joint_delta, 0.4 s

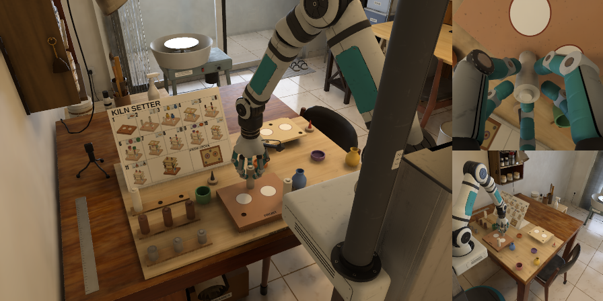R joints -18 31 119 -1 30 -66, 491 142 108, 1 -1 -100, 9 100 -1, 35, tips 0 -26 146, 24 -8 145, 15 21 145, -15 21 146, -25 -8 145. Torso joints 740. Base. Camera -374 554 860, 77 -29 -57, -38 -93 -4

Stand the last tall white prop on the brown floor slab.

R467460474501567532510t500495500i505498501m503504501r498504501l496499501 B500500500
